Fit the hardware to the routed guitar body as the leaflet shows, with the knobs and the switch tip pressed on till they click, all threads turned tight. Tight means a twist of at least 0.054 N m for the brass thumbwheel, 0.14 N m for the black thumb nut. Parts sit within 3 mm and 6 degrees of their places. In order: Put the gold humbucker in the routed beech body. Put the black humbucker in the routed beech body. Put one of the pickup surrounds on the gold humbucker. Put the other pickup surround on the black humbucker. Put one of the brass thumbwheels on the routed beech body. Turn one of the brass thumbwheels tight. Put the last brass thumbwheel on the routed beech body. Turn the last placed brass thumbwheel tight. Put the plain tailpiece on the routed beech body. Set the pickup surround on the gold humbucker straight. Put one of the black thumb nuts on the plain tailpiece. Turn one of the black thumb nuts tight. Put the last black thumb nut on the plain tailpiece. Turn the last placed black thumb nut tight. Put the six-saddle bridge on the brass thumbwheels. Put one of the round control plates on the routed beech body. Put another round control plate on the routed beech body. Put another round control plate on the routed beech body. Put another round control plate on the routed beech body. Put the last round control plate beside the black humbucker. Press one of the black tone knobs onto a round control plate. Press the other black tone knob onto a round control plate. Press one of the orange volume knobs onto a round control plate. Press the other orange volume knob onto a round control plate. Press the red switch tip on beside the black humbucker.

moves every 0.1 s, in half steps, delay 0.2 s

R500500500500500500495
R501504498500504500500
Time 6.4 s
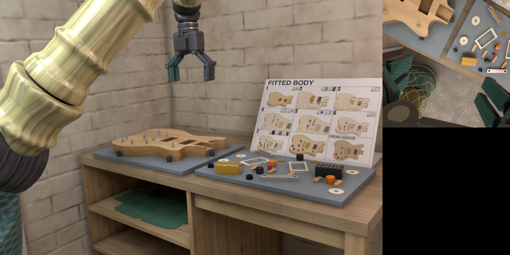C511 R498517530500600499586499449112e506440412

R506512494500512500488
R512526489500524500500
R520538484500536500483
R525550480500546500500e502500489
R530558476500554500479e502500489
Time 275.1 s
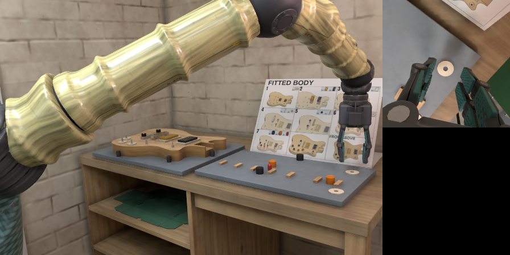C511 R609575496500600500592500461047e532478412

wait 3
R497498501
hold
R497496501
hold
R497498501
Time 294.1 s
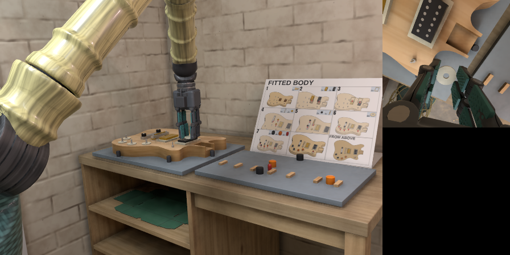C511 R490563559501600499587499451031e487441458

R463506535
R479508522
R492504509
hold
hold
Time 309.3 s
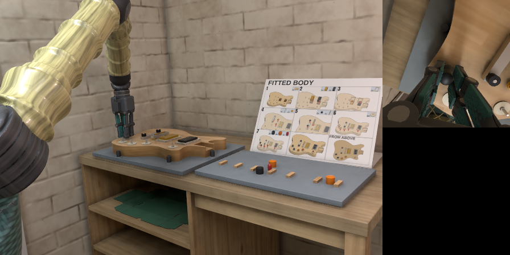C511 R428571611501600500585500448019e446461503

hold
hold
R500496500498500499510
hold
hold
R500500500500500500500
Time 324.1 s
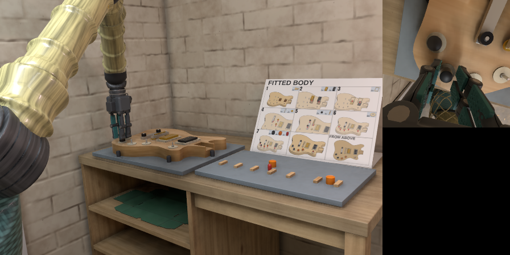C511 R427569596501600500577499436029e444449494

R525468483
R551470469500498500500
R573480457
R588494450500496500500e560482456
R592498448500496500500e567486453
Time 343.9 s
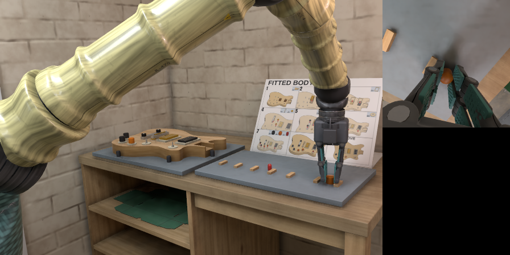C511 R586578479500600500591500458019e526465389

R466426526e478464505
R445434543e475460517
R431460558e477464531
R422482564e483470541
R420496567e484472547
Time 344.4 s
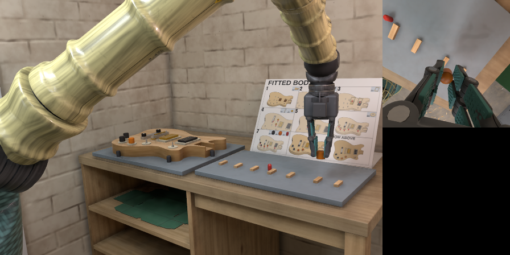C511 R578561486501600500591500458019e520456391

R419500569e482476550
R417500568e480478552
R417498568e480478552
R417496568e481478555
R417500568e478482555
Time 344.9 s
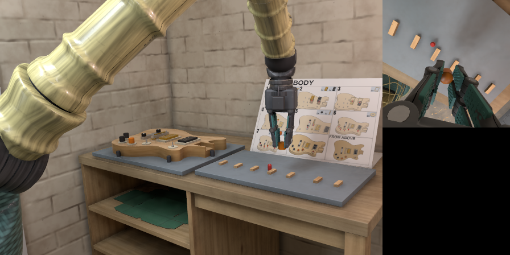C511 R555561504501600500591499458019e514448406

R418500566e476484558
R418498566e475484560
R419496569e474484562
R418498566e471488562
R418500566e469490561
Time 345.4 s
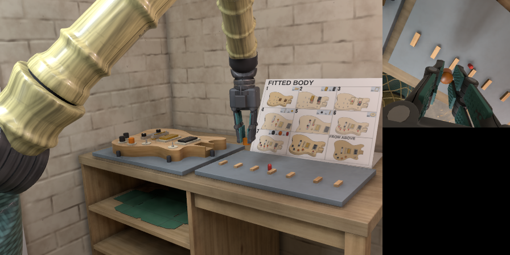C511 R533560523501600500591499457019e506443423

R418498566e468490563
R418500566e467492565
R419500569e466494564
R419498569e464498565
R420498567500498500500e463498564
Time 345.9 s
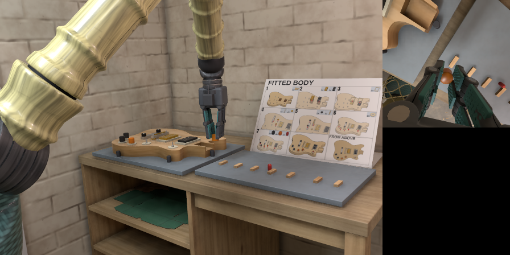C511 R510561541501600500591499457019e497440441

R420498564e461500563
R418500566e459502562
R420500567e458504561
R418500566e455506561
R417498568e455508561
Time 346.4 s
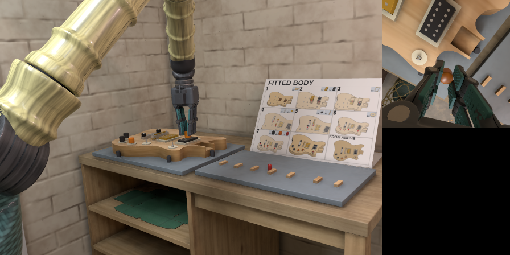C511 R488560560501600500591499458019e485440459

R418498566e453510560
R420500567e453514560
R421502566e454516556
R432504556e458516549
R443508546e465516542
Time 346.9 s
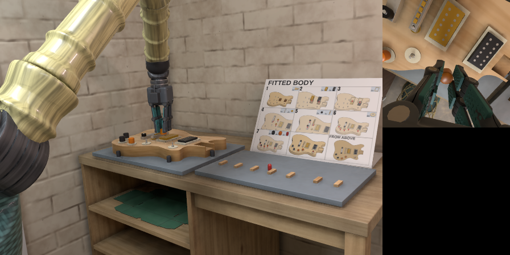C511 R465560578501600500591499458019e471443475

R461510530e477514531
R479512517
R491508506
hold
hold
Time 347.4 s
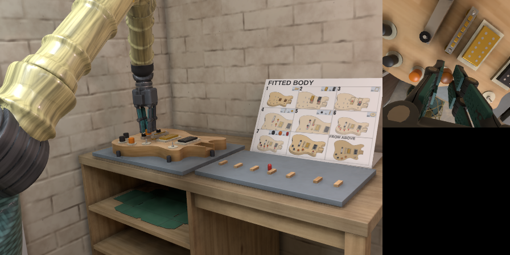C511 R454563588501600500591499458019e465447483

R500498500
R498500499
R496504492
R492508483
R493510481
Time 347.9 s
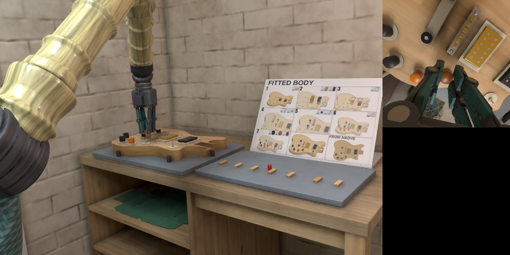C511 R453564587501600500591499458019e465446483

R494512487
R497514493
R498514499
R500514500
R500520500
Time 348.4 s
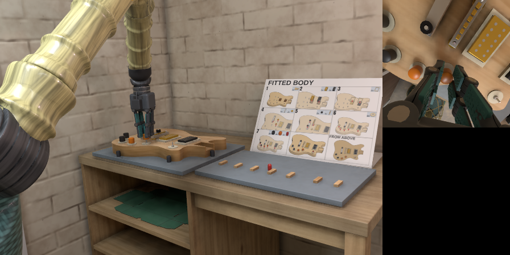C511 R452566584501600500591499458019e465445482

R499520502
R500508500
hold
hold
R500510500
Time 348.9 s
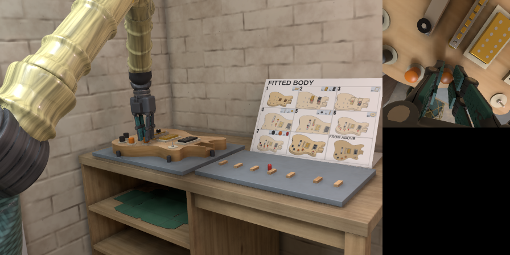C511 R452569584501600500591499458019e465446483

R500518500
R500526500
R499530502
R499532502
R499530502
R499522502
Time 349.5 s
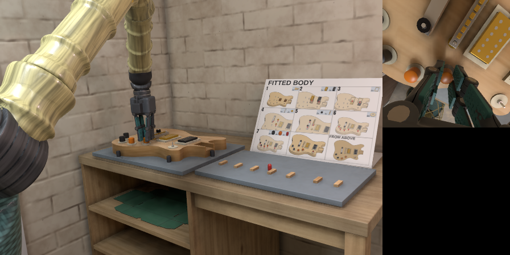C511 R452570584501600501591500458019e465447483

R499514502
R499504502e508504498
R499498502e509502497
R500496500e504498498
Re500498500
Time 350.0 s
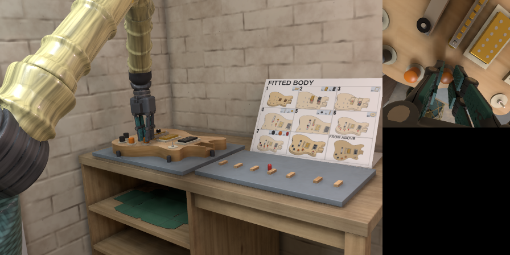C511 R452570584501600500591499458019e466447483

hold
hold
R499496502500500500510
hold
hold
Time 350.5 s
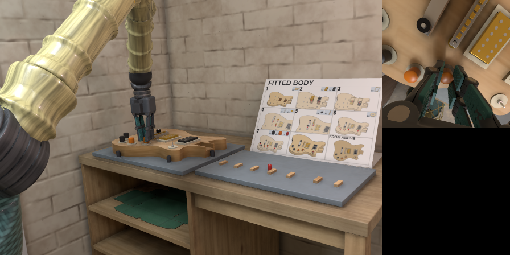C511 R452570584501600500591500458019e466447483

hold
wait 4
R499500497
hold
hold
R500500500
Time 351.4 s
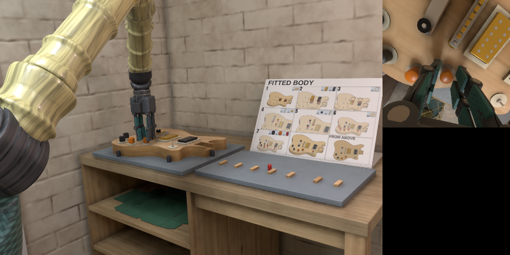C511 R452569584501600500591500458029e466446483

hold
R500498500
R500488500
R502474497
R519466486500498500500
R540468471500494500497
R565480456500488500500
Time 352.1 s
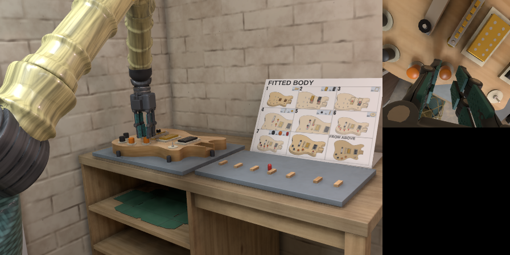C511 R454564582501600500591499459029e467444480

R580490447500486500500
R585498443499484502500e566500443
R585500443499484502497e567504441
R585500443498486499500e560504441
R584498445499486497500e556504441
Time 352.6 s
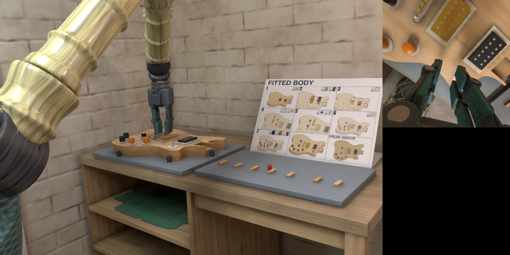C511 R475562568500600500596500471023e482442465

R582498444500486500500
R585500443500486500496
R585502443498484499500
R582500444498484499500e548514441
R584498445498486499500e549516436
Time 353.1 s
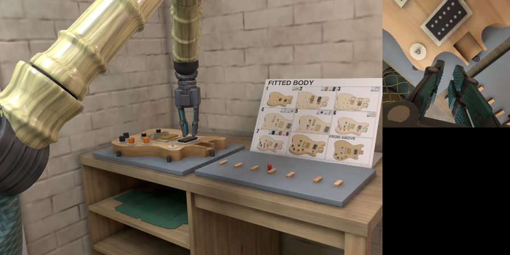C511 R499562553500600500599500485019e497444448

R585498443500486500500e545516439
R585500443500486500500e542518439
R585500443498486499497e539520440
R584500445498486499500e537522440
R584500445501486498500e534522441
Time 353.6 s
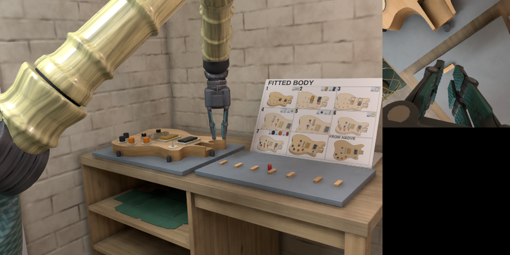C511 R523562537500600500600500499018e510449430

R582502444501484498500e533524443
R581504446498484499500e532528447
R572516452498486499500
R560526460498488499500
R543538471498492499500
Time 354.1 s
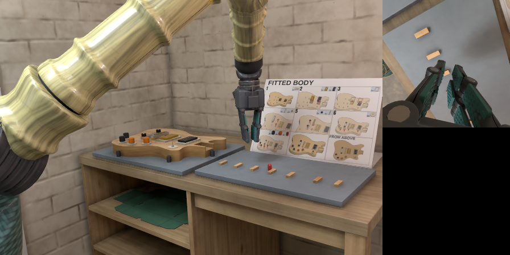C511 R545563523500600500599500513016e520457415

R529544481
R514540490
R502526497e510514499
R498512499e507510497
Re501502498
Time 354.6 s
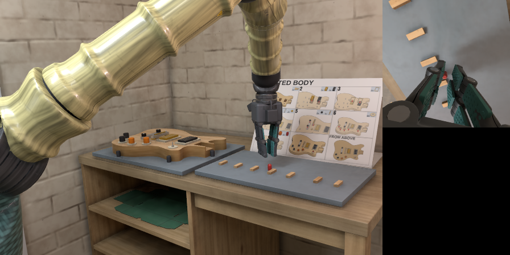C511 R553574518500600499599500517016e524463414

hold
hold
hold
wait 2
R498498503
hold
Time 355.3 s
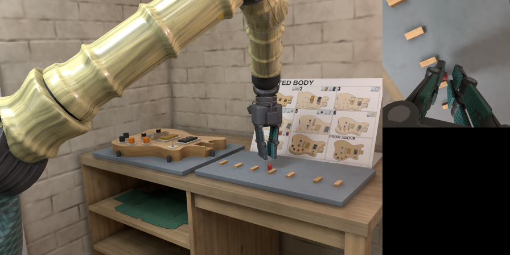C511 R553574518500600500599500517016e524463413

hold
hold
R501510498
R501522498
R500528500
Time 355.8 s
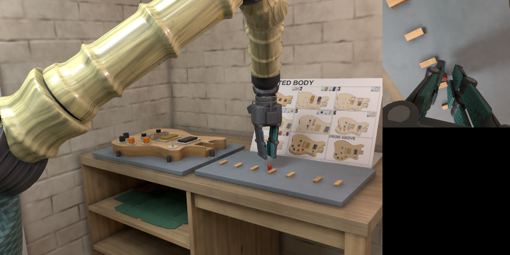C511 R553574518500600500599500517016e524463414

R500528500
R500526500
R498520499
R497510501
hold
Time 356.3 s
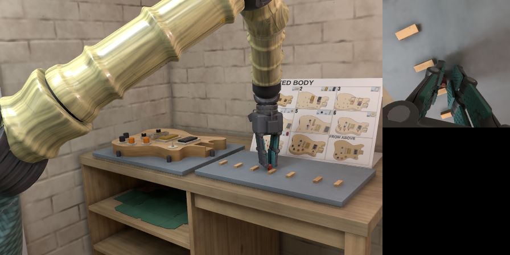C511 R553582518500600499599500517016e525466416

hold
R500498500
hold
hold
R498500499502500501484
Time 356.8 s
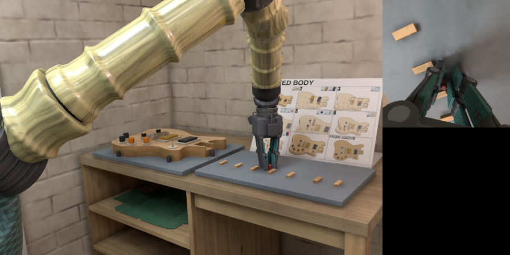C511 R553582518500600499599500517016e525466417

hold
hold
R499498502
hold
hold
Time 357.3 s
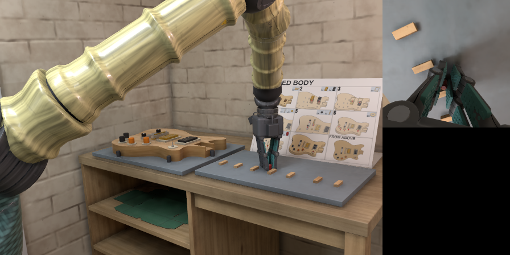C511 R553583518499600500599501517011e525466416

hold
R499486502
R497468501
R493444503e490480486
R483430508e486474488
R462428525e478466505
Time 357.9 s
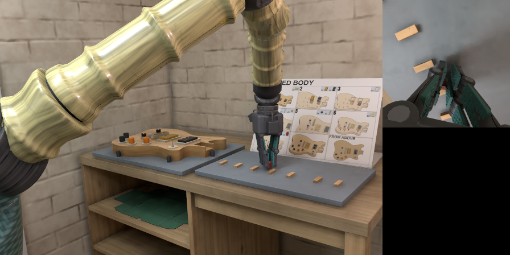C511 R553578518499600500599500517011e524463414

R439438542498500499500e473464523
R424462553e471470541
R416486559e472476553
R413500560e472480558
R412500562e472482558
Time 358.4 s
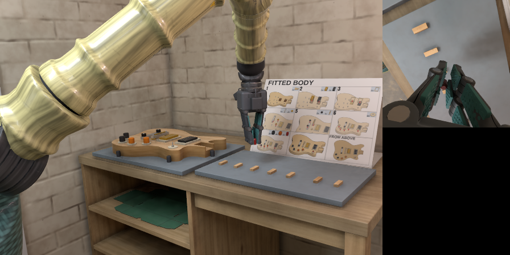C511 R538563528501600500599499517011e517455422

R413498560e471484560
R410498561e468486560
R411500559e465488561
R413500560e465490561
R413498560e464492562
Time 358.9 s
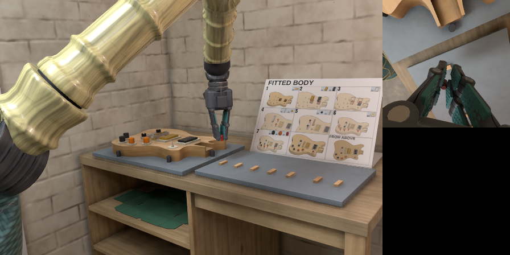C511 R514563544501600500599500517011e507450439

R413500560e461492563
R413500560e458494564
R416500559e458498561
R424502553e462502554
R437502542e468502546
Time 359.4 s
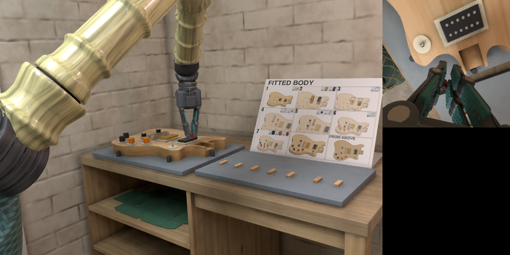C511 R490563561500600500599500517011e496448457

R457504529e479502532
R474508519e489504521
R488506507e496504509
Re499502502
hold
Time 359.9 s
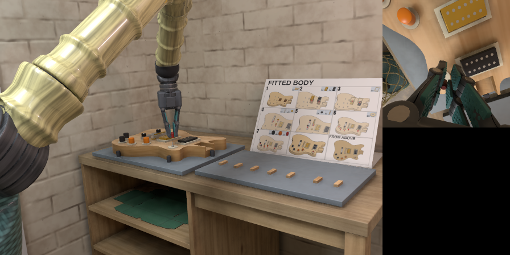C511 R477565570500600500599500517011e490449465

hold
R499500502
hold
hold
hold
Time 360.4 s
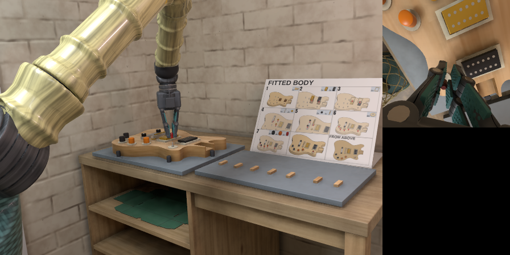C511 R477565570500600500599500517011e490449465

hold
R501506491
R503512485
R502512487
R501512491
R501512496
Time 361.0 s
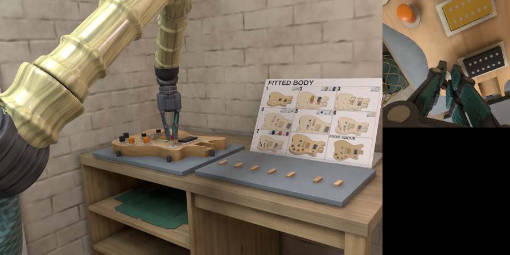C511 R477567568500600500599500517011e491449464

R500512500
R500510500
R500510500
hold
hold
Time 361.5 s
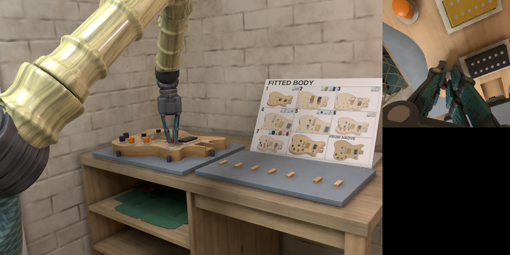C511 R477569567500600500599500517011e491449464

hold
R500508500
R500514500
R500518500
R500524500
R500526500
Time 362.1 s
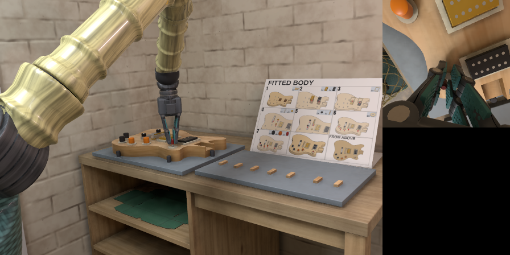C511 R477570567500600500599500517011e491450465

R500524500
hold
hold
R501516498
R501510498
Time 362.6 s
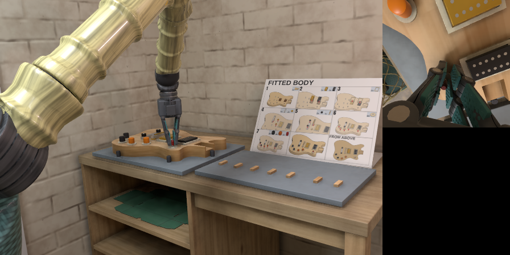C511 R477571567500600500599500517011e491450466

R500504500
R500498500e508502496
R500496500
hold
hold
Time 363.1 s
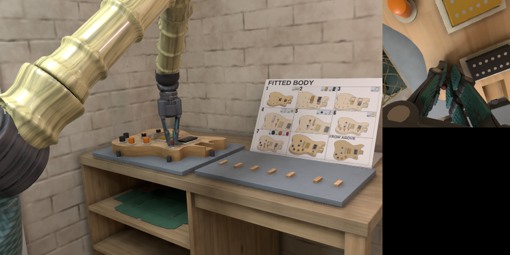C511 R477571567500600500599500517011e492450465

R500496500500500500510
hold
hold
hold
hold
